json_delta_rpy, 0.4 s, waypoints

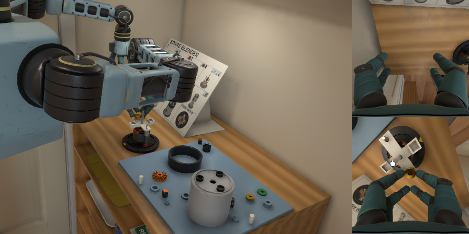R 494 37 98, -1 0 -100, -62 78 0, 21, tips 19 -19 131, 19 18 131, -19 7 128, -19 -8 128. L 584 235 160, 0 -1 -100, -31 -95 1, 91, tips 18 53 131, 19 -54 131, -19 -53 131, -19 53 131. Base. Camera -208 -672 577, 71 55 -44, 65 -75 10

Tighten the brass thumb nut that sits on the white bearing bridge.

{"right": {"position": {"x": -18.2, "y": 7.1, "z": -0.3}, "rotation": {"roll": 0.3, "pitch": 0.1, "yaw": 63.9}, "thumb": {"thumb_x": 0.0, "thumb_y": -0.5, "thumb_z": -0.2}, "index": {"index_x": 0.0, "index_y": -0.4, "index_z": -0.1}, "middle": {"middle_x": 0.0, "middle_y": 4.4, "middle_z": 0.5}, "ring": {"ring_x": 0.0, "ring_y": -4.0, "ring_z": 0.4}}, "left": {"position": {"x": 0.0, "y": -0.3, "z": 0.1}, "index": {"index_x": 0.0, "index_y": 0.0, "index_z": -0.1}, "middle": {"middle_x": 0.0, "middle_y": 0.3, "middle_z": 0.3}, "ring": {"ring_x": 0.0, "ring_y": -0.3, "ring_z": 0.3}}, "base": {"forward": 0.1, "left": 0.0, "turn_left": 0.0}}
